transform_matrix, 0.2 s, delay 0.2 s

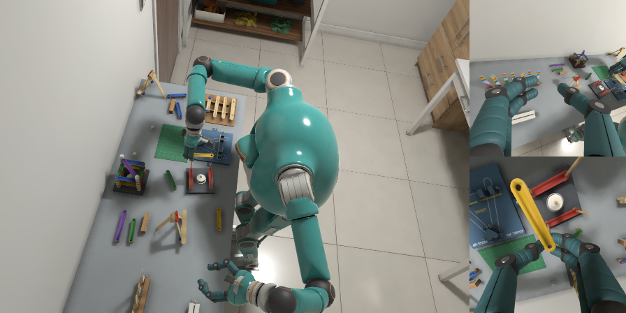R 366 -36 137, 1 6 -100, 32 95 6, 3, tips 0 -11 145, 12 10 146, -12 10 146. L 296 534 371, 73 -41 -54, -40 -90 15, 30, tips 0 24 146, 12 -23 147, -12 -23 147. Base. Camera 370 858 1421, -12 -57 -81, -99 1 14
right matrix: -0.948 0.318 0.015 0.366 0.318 0.946 0.056 -0.036 0.004 0.058 -0.998 0.137; gripper: 0.003; thumb: 0.000 -0.011 0.145; index: 0.012 0.010 0.146; middle: -0.012 0.010 0.146
left matrix: 0.553 -0.399 0.731 0.296 -0.110 -0.905 -0.411 0.534 0.826 0.147 -0.545 0.371; gripper: 0.030; thumb: 0.000 0.024 0.146; index: 0.012 -0.023 0.147; middle: -0.012 -0.023 0.147
base: 0.000 0.000 0.000

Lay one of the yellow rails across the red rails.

right matrix: -0.950 0.313 0.016 0.362 0.313 0.947 0.072 -0.032 0.008 0.074 -0.997 0.132; gripper: 0.000; thumb: 0.000 0.013 0.132; index: 0.012 -0.010 0.136; middle: -0.012 -0.011 0.136
left index: 0.012 -0.022 0.147; middle: -0.012 -0.022 0.147
